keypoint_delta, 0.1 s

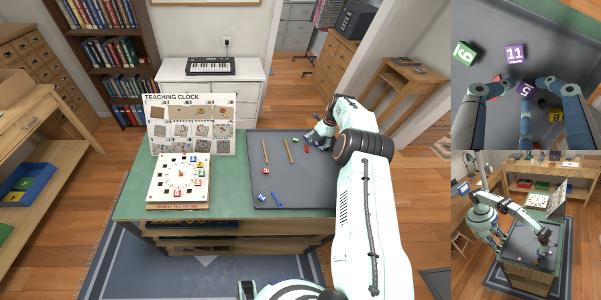R 475 675 615, 3 100 6, 98 -2 -19, 39, tips 0 -27 146, 23 14 146, -24 14 147. Base. Head 0 50. Camera 702, 0 77 64, 100 0 0

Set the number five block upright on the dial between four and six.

R500500500506501499495501501t500504500i496498500m505497500 E500500
